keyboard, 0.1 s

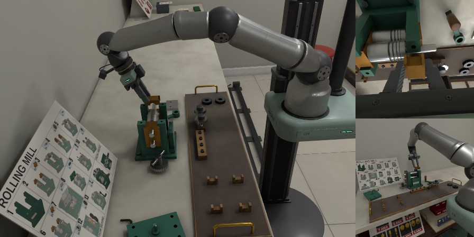R -149 529 932, 42 91 0, -1 0 100, 33. Base. Camera 718, -4 56 83, 100 7 0

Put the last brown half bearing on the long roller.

> a1 f4 w1 l1 x10
